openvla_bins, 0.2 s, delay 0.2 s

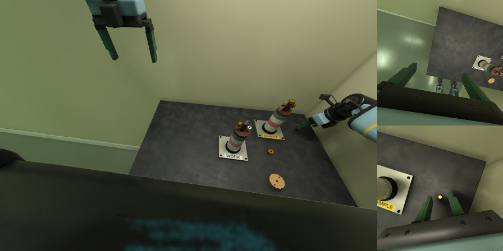R 593 -4 652, -13 33 93, 93 -29 23, 38. L -158 -201 363, 0 62 79, 99 10 -8, 110. Base. Camera 555, 0 -62 -79

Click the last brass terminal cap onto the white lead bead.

128 132 133 128 128 128 87 128 128 128 128 128 128 255 128 128 128
